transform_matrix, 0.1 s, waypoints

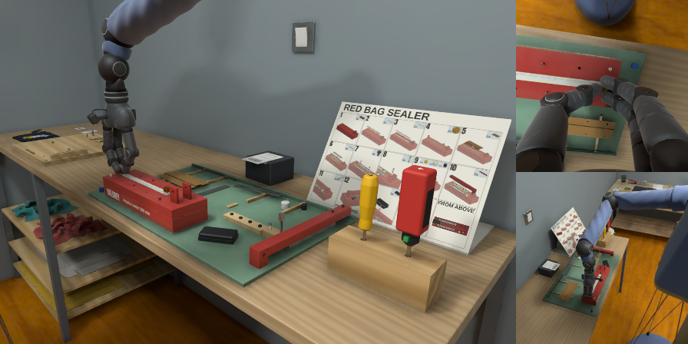R 535 152 97, -1 0 -100, -26 97 0, 0, tips 0 -12 175, 15 6 176, -15 9 177. Camera 261 -917 406, 54 79 -30, 82 -57 0
matrix: -0.965 -0.262 -0.013 0.535 -0.262 0.965 0.000 0.152 0.013 0.003 -1.000 0.097; gripper: 0.000; thumb: 0.000 -0.012 0.175; index: 0.015 0.006 0.176; middle: -0.015 0.009 0.177

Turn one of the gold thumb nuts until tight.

matrix: -0.876 0.482 -0.010 0.535 0.482 0.876 -0.004 0.152 0.007 -0.009 -1.000 0.096; thumb: 0.000 -0.011 0.175; index: 0.015 0.008 0.177; middle: -0.015 0.008 0.177
